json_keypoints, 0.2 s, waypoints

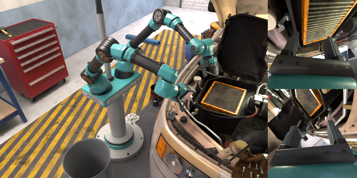R 770 -150 1114, 35 77 -54, -45 -37 -81, 70. L 775 179 1080, 44 -20 -88, 90 4 44, 64. Camera 1102 -977 1802, -53 61 -60, 78 63 -4
{"right": {"points": [728.4, -241.7, 1179.1, 790.3, -133.1, 1150.8, 749.8, -166.4, 1077.6]}, "left": {"points": [723.0, 203.8, 1184.9, 812.9, 181.1, 1097.9, 737.6, 177.3, 1061.4]}}

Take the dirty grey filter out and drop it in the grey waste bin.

{"right": {"points": [735.8, -215.9, 1154.3, 804.6, -108.9, 1138.4, 763.6, -131.9, 1061.6]}, "left": {"points": [737.1, 151.1, 1174.3, 828.4, 146.8, 1086.0, 753.6, 141.4, 1048.6]}}
